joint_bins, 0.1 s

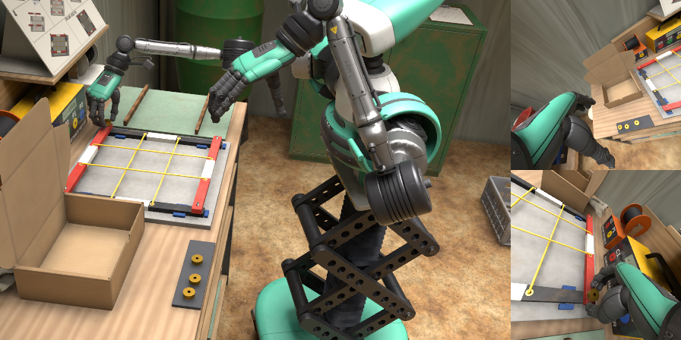R joints 87 31 -60 36 94 -72 -54, 699 -280 920, 1 0 -100, 63 78 0, 30, tips 14 24 124, 23 69 125, 6 70 125, -10 40 66, -22 39 59. L joints 116 67 -48 104 88 -115 34, 413 324 1268, 0 0 -100, -100 0 0, 96, tips 15 12 123, 21 -106 124, 4 -106 125, -13 -107 122, -28 -104 102. Torso joints 219. Base. Camera 589 1151 1701, -20 -81 -55, -98 18 9

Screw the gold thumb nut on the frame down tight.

128 127 128 127 128 128 127 80 128 128 128 128 128 128 128 128 128 128 128 128 128 128 128 128 128 128 128 128 128 128 255 128 128 128 128 128 128 128 128 128 128 128 128 128 128 128 128 128 128 128
